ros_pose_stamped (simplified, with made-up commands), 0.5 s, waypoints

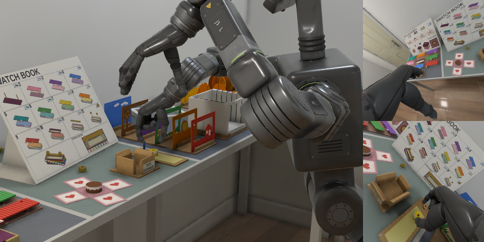R 471 -163 862, 1 1 -100, 100 -7 1, 26, tips 15 18 124, 15 75 125, 6 43 75, -10 40 66, -21 39 60. L 409 294 1112, 0 0 -100, -100 0 0, 96, tips 15 12 123, 21 -106 124, 4 -106 125, -13 -107 122, -28 -104 102. Base. Camera 269 1505 1384, 7 -96 -27, -100 -7 2
right_pose: {position: {x: 0.4705, y: -0.1632, z: 0.8617}, orientation: {x: 0.732, y: 0.681, z: 0.006, w: 0.001}}
right_gripper: {position: 0.0258}
right_thumb: {thumb_x: 0.0150, thumb_y: 0.0184, thumb_z: 0.1244}
right_index: {index_x: 0.0151, index_y: 0.0749, index_z: 0.1255}
right_middle: {middle_x: 0.0064, middle_y: 0.0434, middle_z: 0.0745}
right_ring: {ring_x: -0.0097, ring_y: 0.0401, ring_z: 0.0664}
right_little: {little_x: -0.0214, little_y: 0.0389, little_z: 0.0600}
left_pose: {position: {x: 0.4090, y: 0.2936, z: 1.1118}, orientation: {x: 0.707, y: -0.707, z: 0.000, w: 0.001}}
left_gripper: {position: 0.0960}
left_thumb: {thumb_x: 0.0151, thumb_y: 0.0120, thumb_z: 0.1231}
left_index: {index_x: 0.0211, index_y: -0.1057, index_z: 0.1242}
left_middle: {middle_x: 0.0040, middle_y: -0.1062, middle_z: 0.1253}
left_ring: {ring_x: -0.0125, ring_y: -0.1069, ring_z: 0.1215}
left_little: {little_x: -0.0281, little_y: -0.1044, little_z: 0.1022}
base: {forward: 0.0000, left: 0.0000, turn_left: 0.000}

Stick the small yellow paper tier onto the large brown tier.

right_pose: {position: {x: 0.4648, y: -0.1758, z: 0.8527}, orientation: {x: 0.732, y: 0.681, z: 0.003, w: 0.001}}
right_thumb: {thumb_x: 0.0151, thumb_y: 0.0183, thumb_z: 0.1244}
right_index: {index_x: 0.0149, index_y: 0.0743, index_z: 0.1257}
right_middle: {middle_x: 0.0064, middle_y: 0.0435, middle_z: 0.0750}
right_ring: {ring_x: -0.0097, ring_y: 0.0401, ring_z: 0.0667}
right_little: {little_x: -0.0212, little_y: 0.0390, little_z: 0.0602}
left_pose: {position: {x: 0.4096, y: 0.2938, z: 1.1113}, orientation: {x: 0.707, y: -0.707, z: 0.000, w: 0.000}}
base: {forward: 0.0001, left: 0.0000, turn_left: 0.000}
